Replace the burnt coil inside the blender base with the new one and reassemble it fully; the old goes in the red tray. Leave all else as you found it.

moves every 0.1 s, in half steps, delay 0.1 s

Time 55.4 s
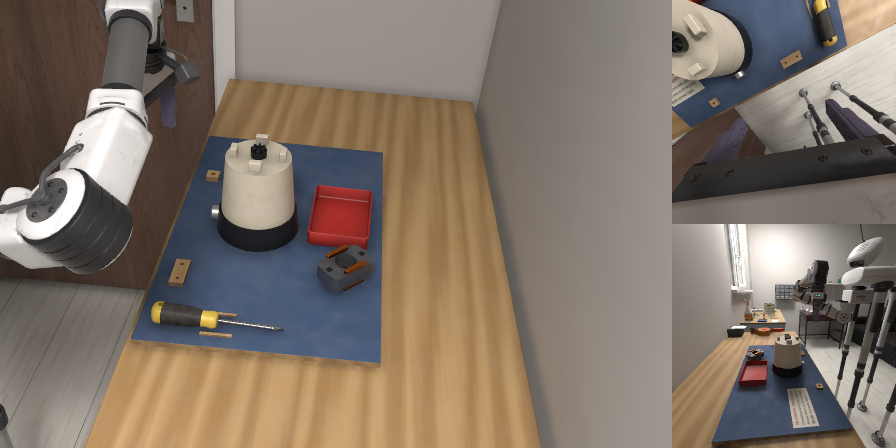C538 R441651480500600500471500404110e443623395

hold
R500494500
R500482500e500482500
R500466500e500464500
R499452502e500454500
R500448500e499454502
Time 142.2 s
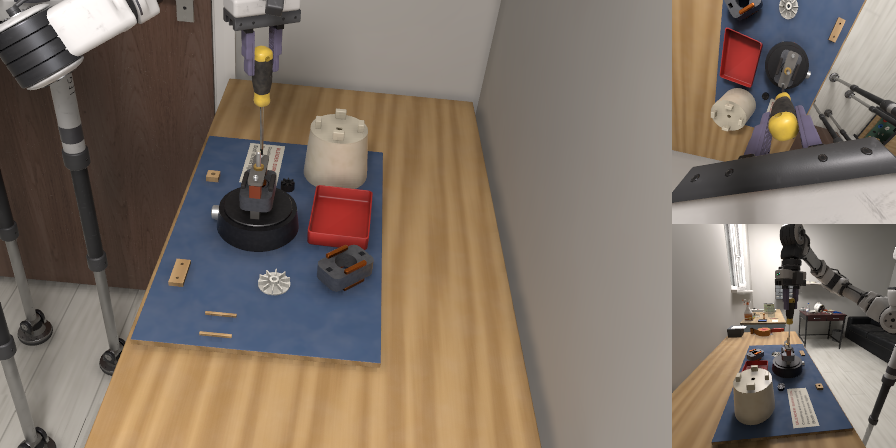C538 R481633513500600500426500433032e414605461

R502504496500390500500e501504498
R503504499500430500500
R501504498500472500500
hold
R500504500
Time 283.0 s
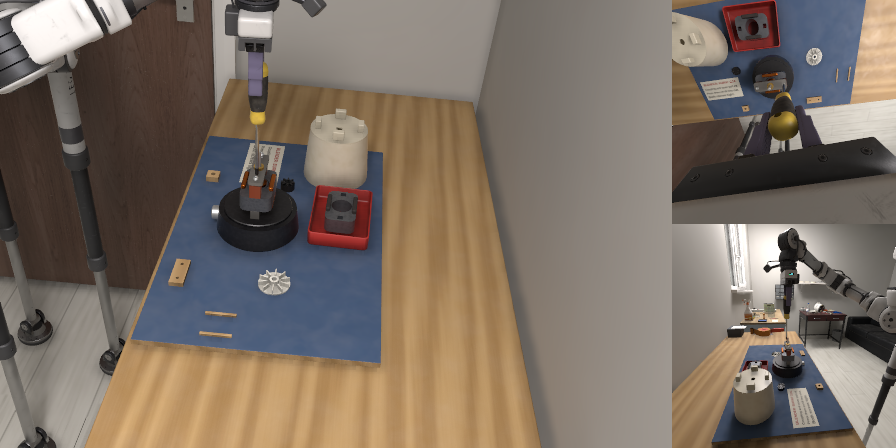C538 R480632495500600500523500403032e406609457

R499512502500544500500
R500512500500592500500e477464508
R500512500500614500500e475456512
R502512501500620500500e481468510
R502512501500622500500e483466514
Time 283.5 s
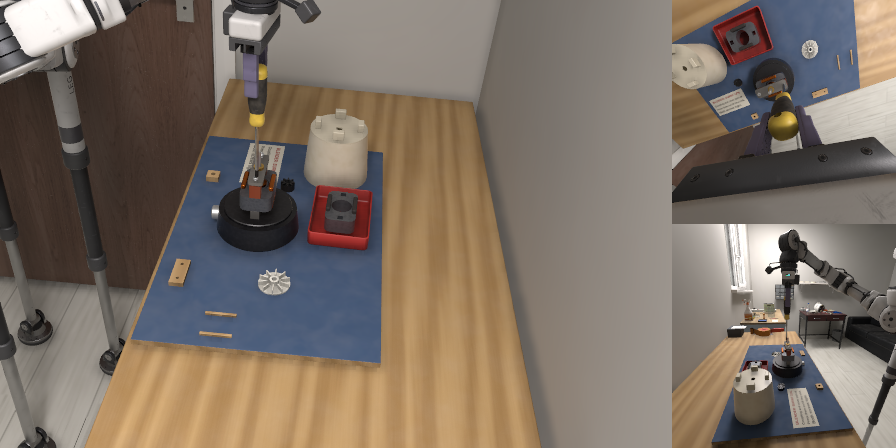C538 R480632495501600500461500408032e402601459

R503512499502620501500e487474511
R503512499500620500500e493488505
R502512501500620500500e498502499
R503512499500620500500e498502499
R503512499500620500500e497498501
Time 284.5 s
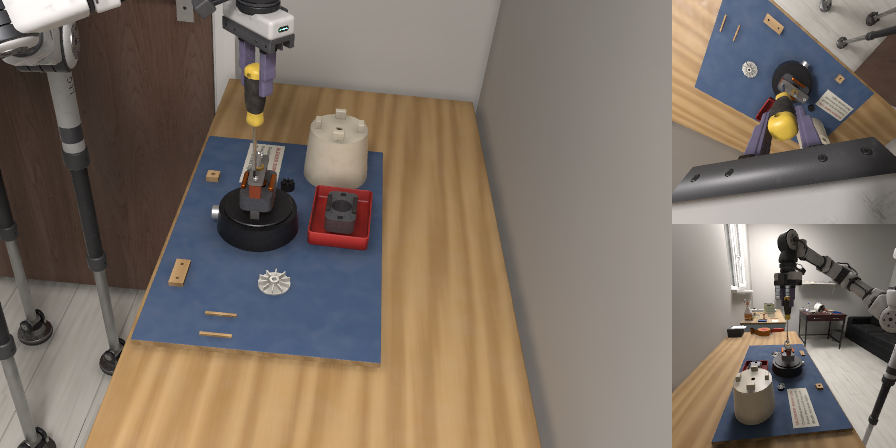C538 R481632496499600500447499585032e401597461

R503512499498620499500e497504496
R502512496498620499500e498508495
R502512496498620499500e496502498
R502512496498620499500e496498500
R502512496498622499500e497506496
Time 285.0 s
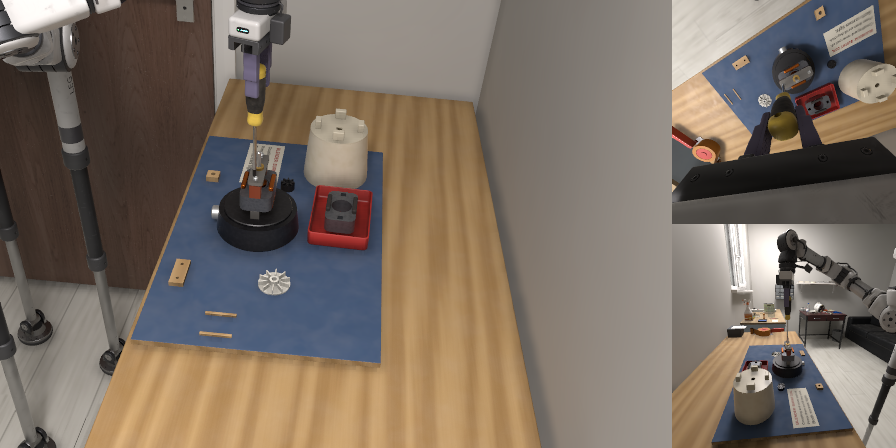C538 R481632495499600500550500587032e401597461

R502512496498622499500e495504497
R502512496499612497500e495504497
R501512498499572497500e495504497
hold
hold
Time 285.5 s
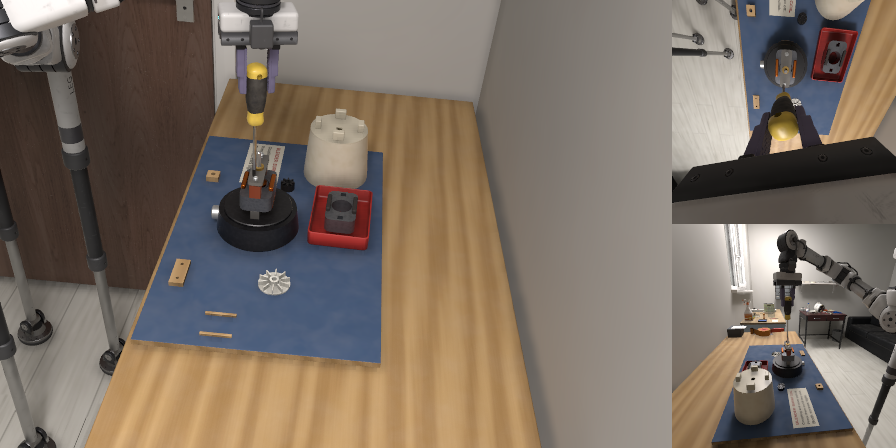C538 R481632495499600500598501519032e401597461

hold
R503502499499498497500
R504494500499488497500
R503492499500450500500
R499492502500408500500
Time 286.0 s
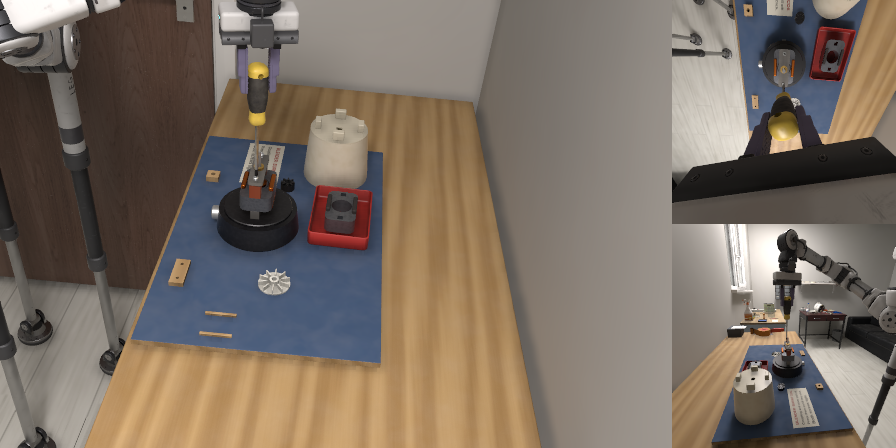C538 R481631495500600500590500544032e401598461

R501498503500390500500
R502500501500386500500e519532490
R501500503502384501500e515520494
R499500502502384501500e503502499
R499500502500386500500e495492502
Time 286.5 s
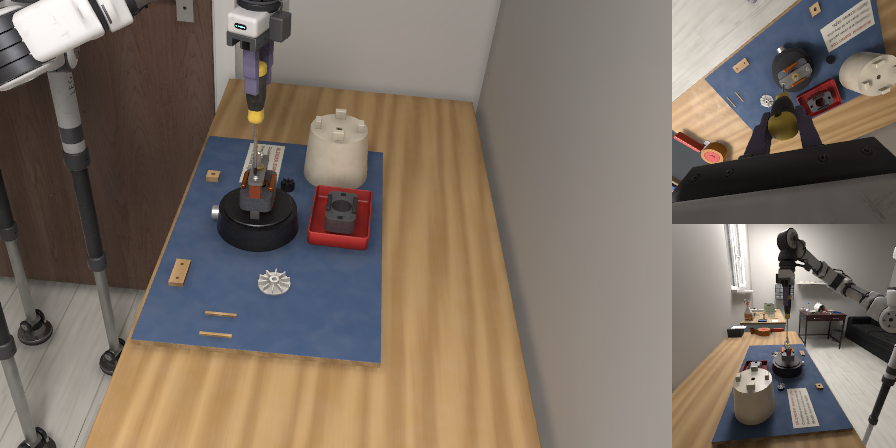C538 R481631495500600500516500599032e405605458

R499500502500386500500e499496502
R499500502500386500500e499496502
R500500500500384500500e504508497
R497500501500384500500e498500499
R497500501502384501500e500500500
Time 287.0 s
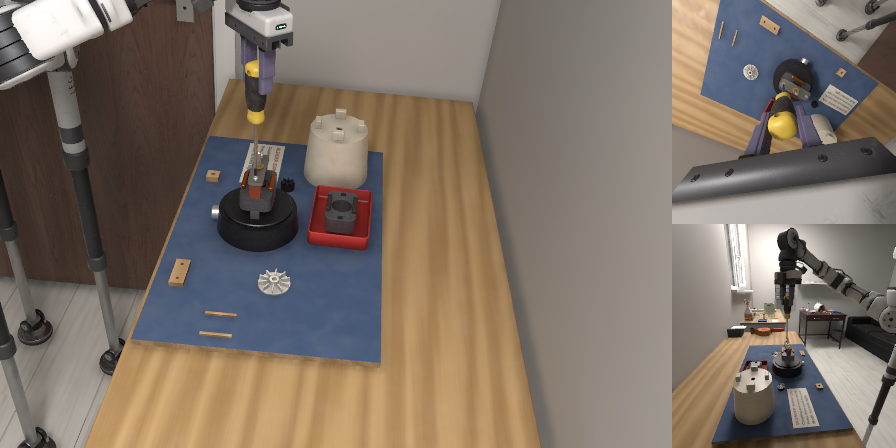C538 R481631496500600500416500554032e405605458

R498500499500386500500e500500500
R498500499500386500500e500500500
R498500499500384500500e500500500
R498500499502384501500e497496501
R500500500500386500500e499496502
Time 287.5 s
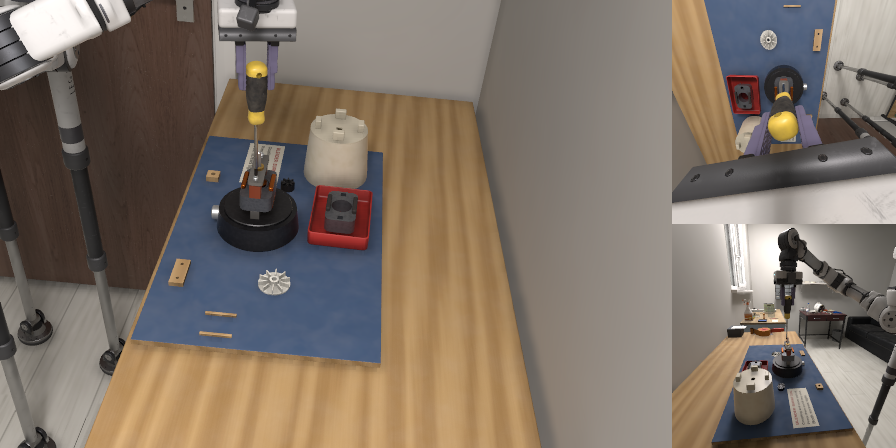C538 R480631496500600500412500453032e404605458

R499498497500386500500e502500501
R499500497499384502500e500500500
R501500498500384500500e505508498
R500500500500384500500e503504499
R500500500500392500500e504508497
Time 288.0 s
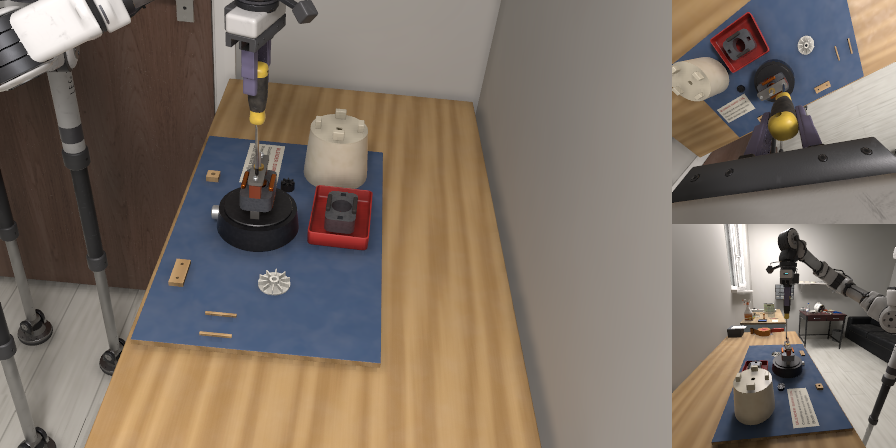C538 R480631495500600500488500401032e405606458

R500498500500432500500
R500500500
hold
hold
R500500500500500500500
hold
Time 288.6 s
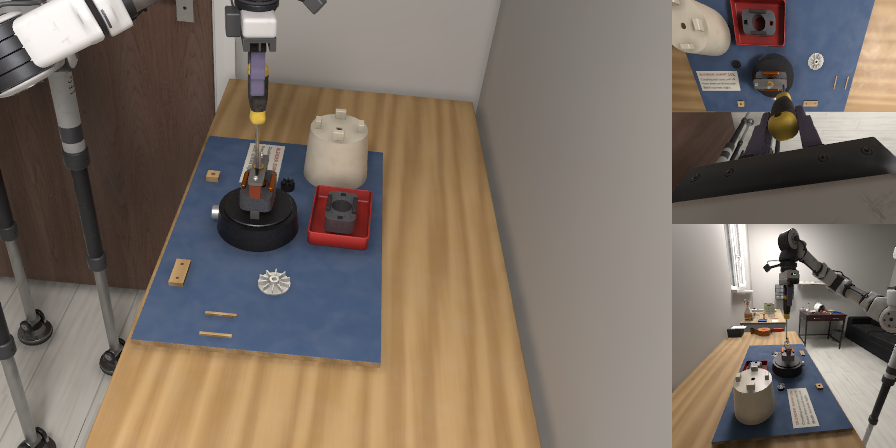C538 R480631495500600500518500402032e405607457

R500508500
R500516500500508500500
R500512500500546500500
R500508500500588500500e478464511
R500508500500610500500e473452515
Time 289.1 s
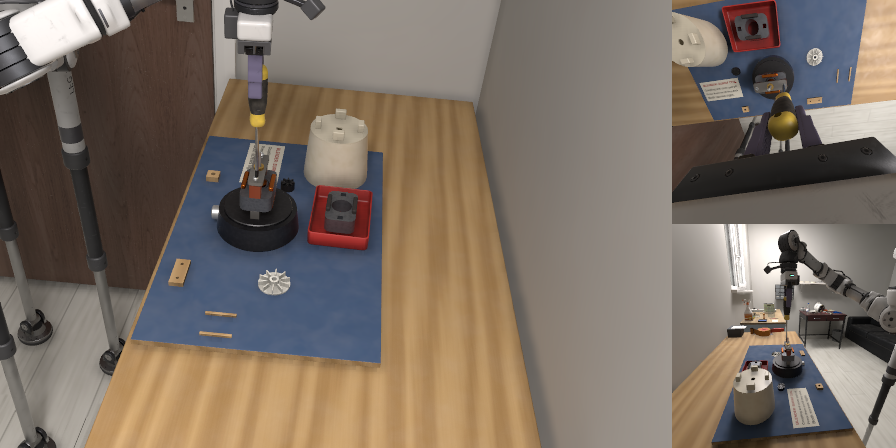C538 R480633495501600500486500401032e403604458

R500508500500616500500e476450519
R502508501500616500500e487472511
R502508501499616502500e497490505
R502508501500616500500e502500501
R502508501500616500500e501504498
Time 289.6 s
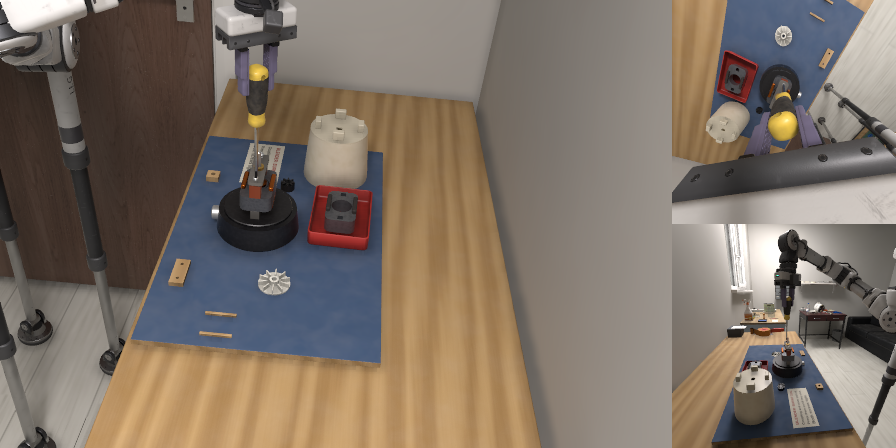C538 R480633496500600500407500464032e400597461

R502508501500616500500e500500500
R503508499500616500500e501502498
R503508499500616500500e503510495
R503508499500616500500e500502500
R503508499500616500500e498502499
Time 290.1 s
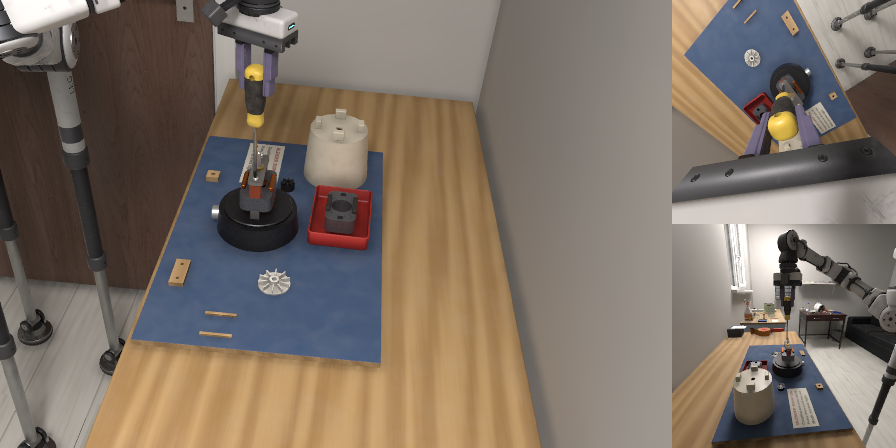C538 R481633496500600500422500563032e401597461

R503508499498616499500e500508496
R503508499498616499500e498500499
R503508499498616499500e498502499
R502508496499616497500e497506496
R502506496500614500500e496502498
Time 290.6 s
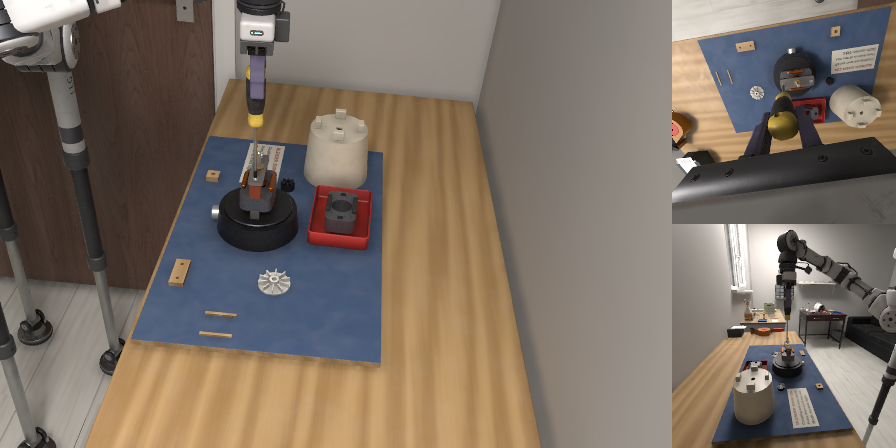C538 R481633496500600500517500599032e401597461

R499504497500614500500e500500500
R500504500500616500500e500500500
R500504500500616500500e500500500
R501502498500608500500e497498501
R500502500500568500500
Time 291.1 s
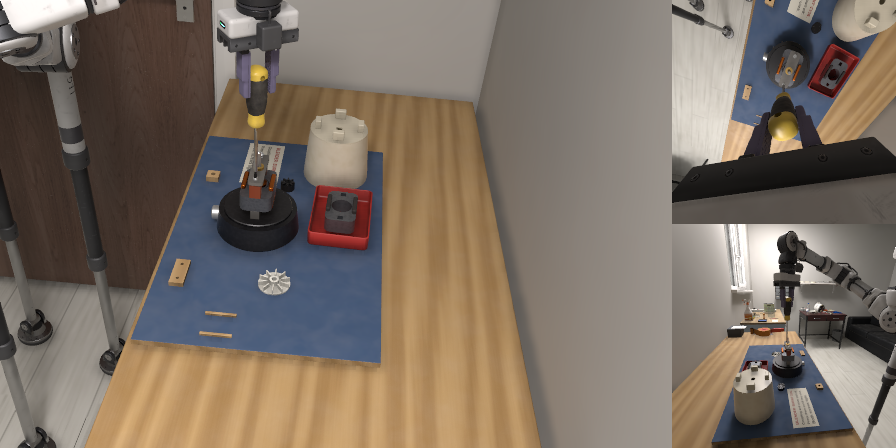C538 R481633495500600500593500536032e400597461

R500502500500526500500
hold
hold
R500494500500496500500
R500488500500486500500
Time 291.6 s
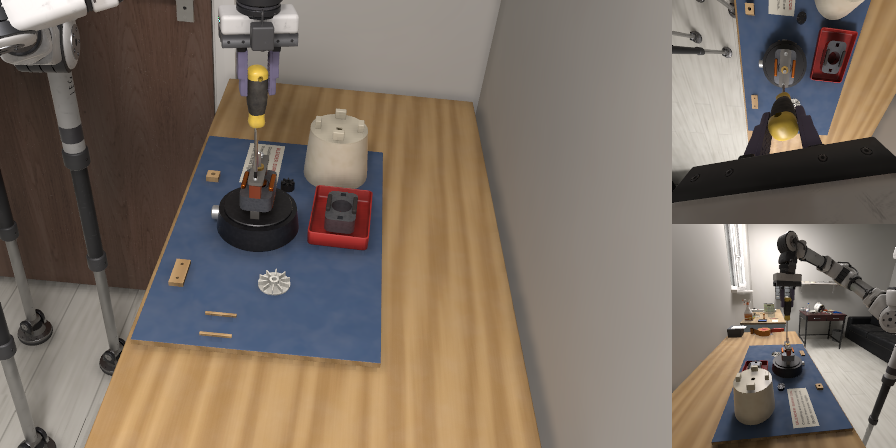C538 R481633495500600500597500526032e400596461

R502488501500448500500e515524490
R502494501500408500500
R502500501502388501500
R501500503502386501500e516530491
R501500503500386500500e512516495
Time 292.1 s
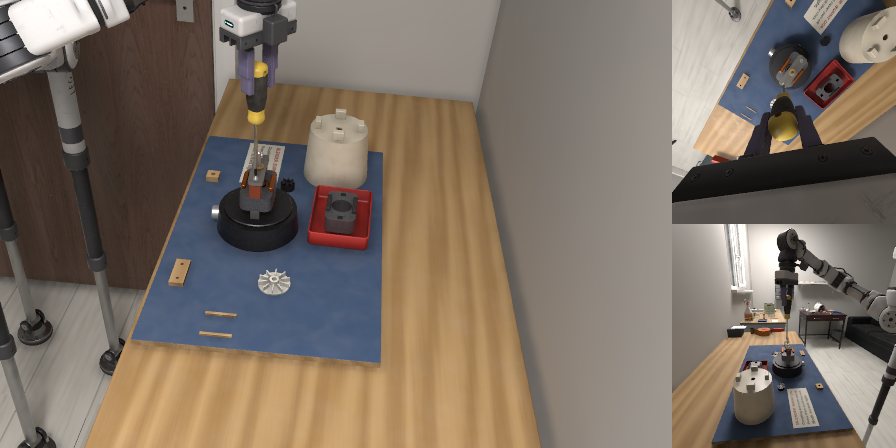C538 R481632495500600500550500586032e405604458

R499500502500386500500e500500500
R499500502500384500500e500500500
R499500502500384500500e500500500
R499500502500384500500e500500500
R497500501500386500500e500502500
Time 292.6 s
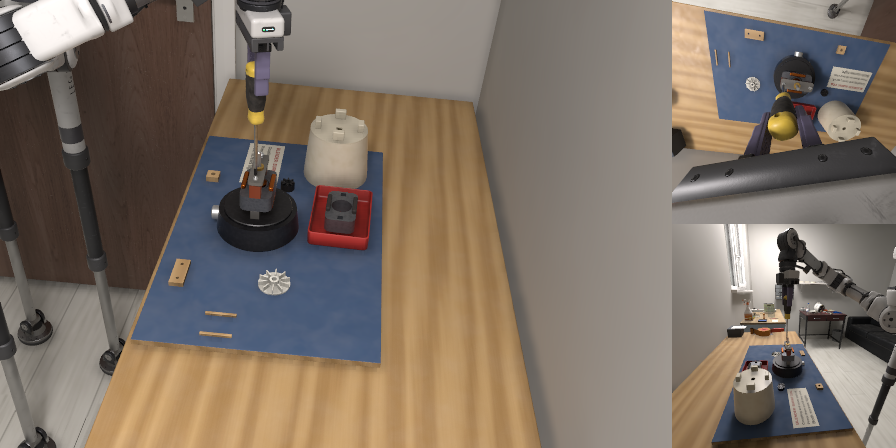C538 R481632496500600500449500586032e405605458

R497498501502386501500e495494502
R498498499502386501500e498500499
R498500499500384500500e500500500
R500502500500384500500e500500500
R498500499500386500500e501504498
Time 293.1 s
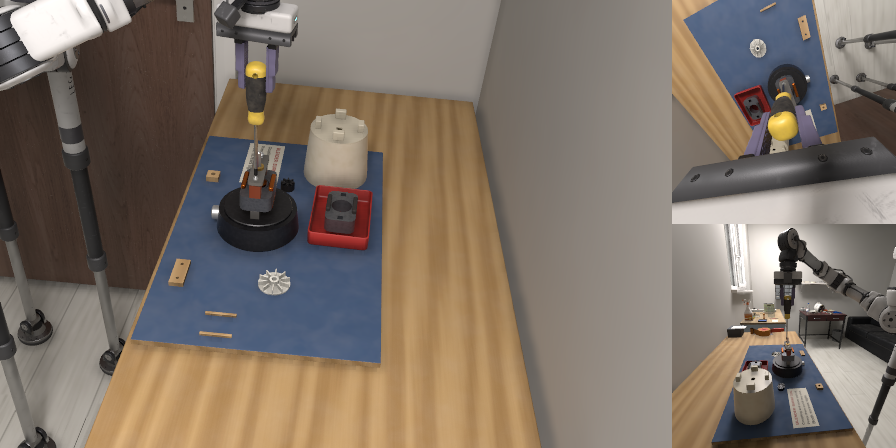C538 R481632496500600500400500497032e405605458

R498498499500386500500e498500499
R498500499500384500500e496494503
R498500499499384502500e499496502
R501498498499384502500e499496502
R501498498502386501500e505506498
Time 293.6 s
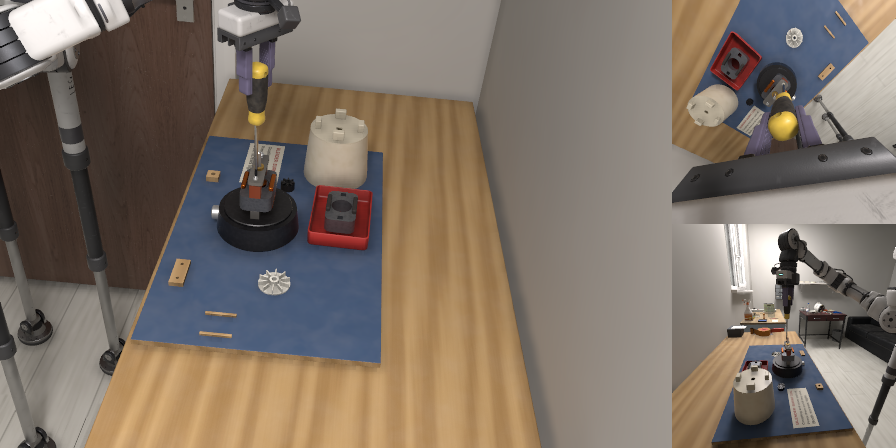C538 R480632495500600500454500411032e404605458

R501500498502386501500e511524492
R501502498500392500500e505512496
R500510500500432500500
R499516502500482500500
R500512500500544500500e486482504
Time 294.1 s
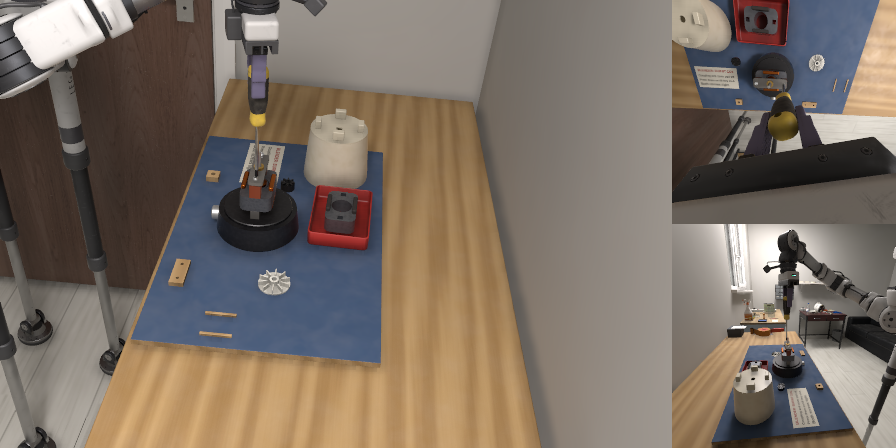C538 R480633495500600500523500403032e405608457

R500506500498592499500e475458512
R500504500498614499500e478464511
R502504501498620499500
R502504501500620500500
R500504500498620499500e489480508
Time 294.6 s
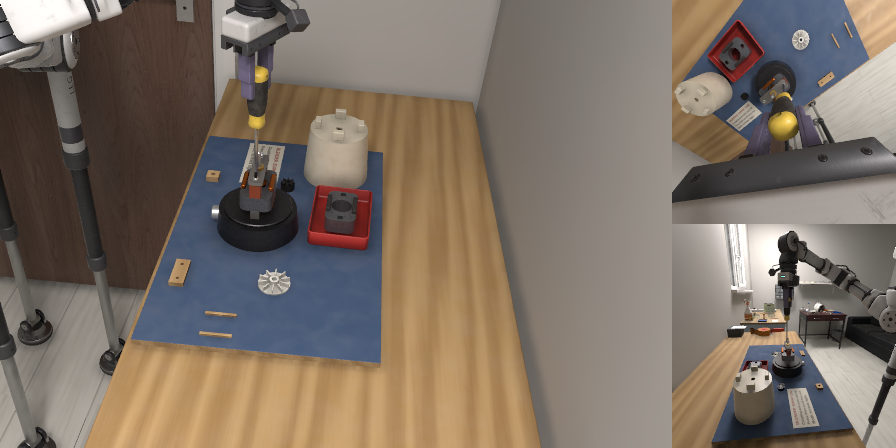C538 R480633496500600500425500434032e400597461

R502504501498620499500e500502500
R503504499500620500500e503504499
R503504499498620499500e500500500
R502504501498620499500e502506496
R503504499498620499500e499498502
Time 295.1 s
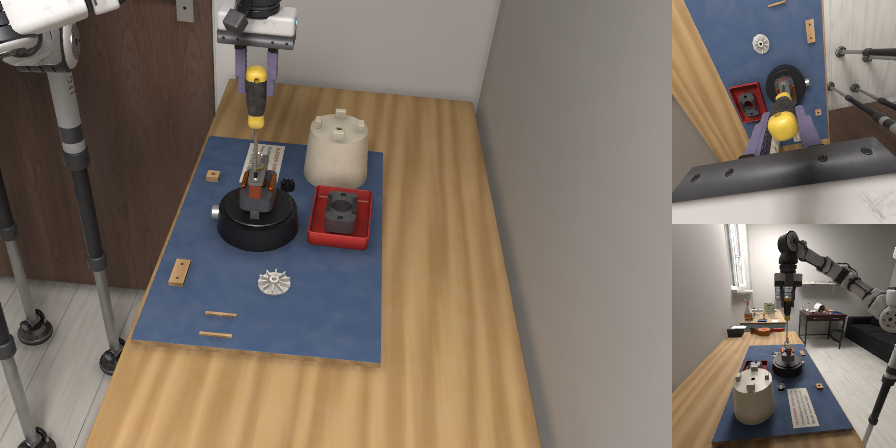C538 R481633496500600500403500526032e401598461

R503504499500620500500e499496502
R501504498498620499500e501504498
R501504498498620499500e501504498
R502504496500620500500e500500500
R502504496500620500500e500498500
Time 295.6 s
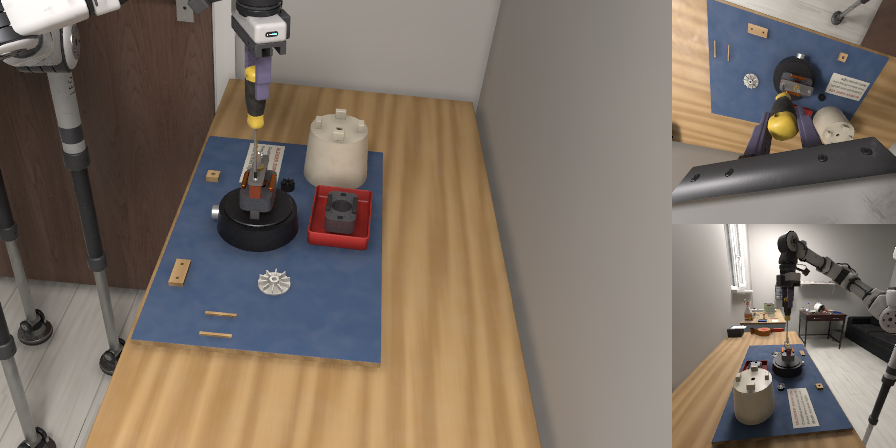C538 R481633496500600501489499599032e400597461

R501504498498620499500e499496502
R501504498498620499500e500500500
R501504498500620500500e504508497
R501504498500618500500e499498502
R501504498500618500500e498500499
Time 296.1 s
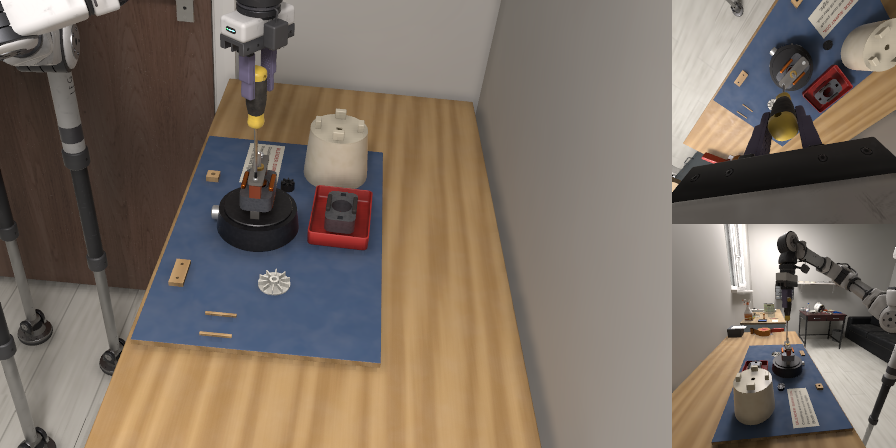C538 R481634495500600500576500565032e400597461

R501504498498612499500e499504497
R501504498500572500500
R501504498500528500500
R500504500
hold
